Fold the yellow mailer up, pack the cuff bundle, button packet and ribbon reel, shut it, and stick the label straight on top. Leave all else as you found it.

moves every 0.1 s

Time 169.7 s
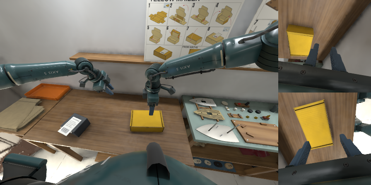C543 R515603330501600498497498400074e572514296 L457597356533591526492475597030e385537291 E508542

Le498516499
Re500499500 Le499518499
R502501501500498500466 L498502496501500500500e496516495
R508506505502490502500 L492511481505498501500e486511482
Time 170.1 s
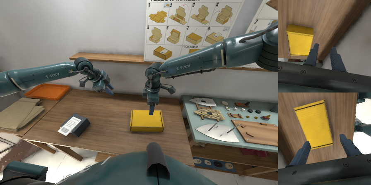C543 R515603330501600498498498400074e572514296 L456597355533591526492475596030e384544289 E508542

R513509509503483503500 L486519465510497503500
R516509510504479504500 L482522457512496504500
R516510510504478504500 L480522458512497503500
R517511510504478504500 L476522461512500502500
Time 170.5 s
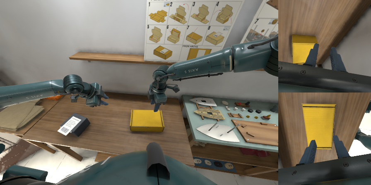C543 R522606334495600503526504404040e580518295 L449605340527587542489459591030e374546274 E508542

R516511511504479504500e519510497 L470521464512503501500
R516510510504479504500 L464518470512505499500
R516511510504479504500 L459516474512508498500
R516511510504479504500 L457516477511510497500
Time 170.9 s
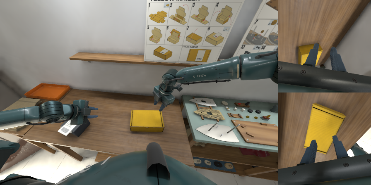C543 R529611338488599506554511417040e588524294 L435614326531578555495444583030e367543250 E508542

R515510510504480504500 L457515479511510497500
R513508509504482504500 L463512482509509497500
R511507507503485503500 L469510485508508498500
R511507507503486502500 L471509488508506498500
